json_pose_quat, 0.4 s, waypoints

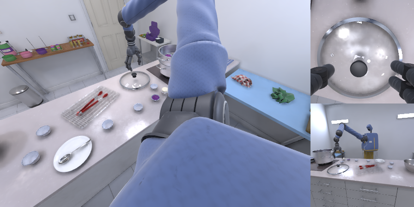R 674 -773 184, 1 -1 -100, 16 99 -1, 98, tips 0 -61 177, 15 60 178, -15 60 178. Base. Head -62 48. Camera 93 -78 664, 31 -59 -75, -88 -47 0
{"arm": {"position": [0.674, -0.773, 0.184], "rotation": [0.007, 0.078, 0.997, -0.004], "gripper": 0.098, "thumb": [0.000, -0.061, 0.177], "index": [0.015, 0.060, 0.178], "middle": [-0.015, 0.060, 0.178]}, "base": [0.000, 0.000, 0.000], "head": [-1.084, 0.839]}

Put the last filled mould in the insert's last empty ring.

{"arm": {"position": [0.580, -0.731, 0.186], "rotation": [0.001, 0.022, 1.000, -0.001], "gripper": 0.099}, "base": [0.000, 0.000, 0.001], "head": [-1.066, 0.839]}
